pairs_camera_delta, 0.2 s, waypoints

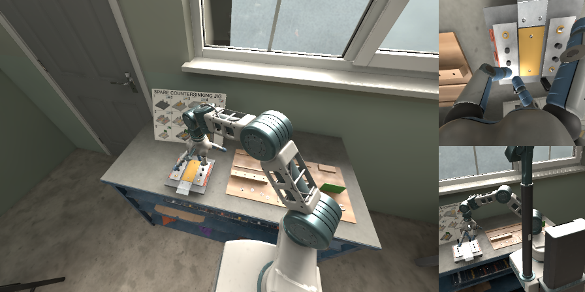R -87 71 783, 0 67 75, -44 -67 60, 8, tips 0 -13 157, 124 0 138, 0 13 157, -124 0 138. Base. Camera 728, 0 -67 -74

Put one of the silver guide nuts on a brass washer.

position x=+52 y=+18 z=-17 rotation rx=-0.5 ry=-0.2 rz=-0.3 thumb thumb_x=+0 thumb_y=+0 thumb_z=+0 index index_x=+0 index_y=+0 index_z=+0 middle middle_x=+0 middle_y=+0 middle_z=+0 ring ring_x=-1 ring_y=+0 ring_z=+0 | base forward=+0 left=+0 turn_left=+0.0
